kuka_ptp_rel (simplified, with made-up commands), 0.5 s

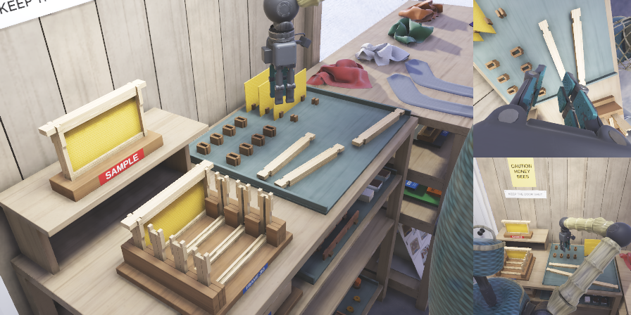R joints 143 40 35 109 -55 -67 -7, 693 -256 1068, -1 1 -100, -75 66 1, 34. Torso joints 611. Base. Camera 83 707 1614, 53 -65 -55, -80 -60 -5

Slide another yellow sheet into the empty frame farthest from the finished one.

PTP_REL {A1 -3.84, A2 6.34, A3 0.18, A4 -10.12, A5 -3.74, A6 -5.41, A7 -27.10}
SET_torso({t1 1.2})
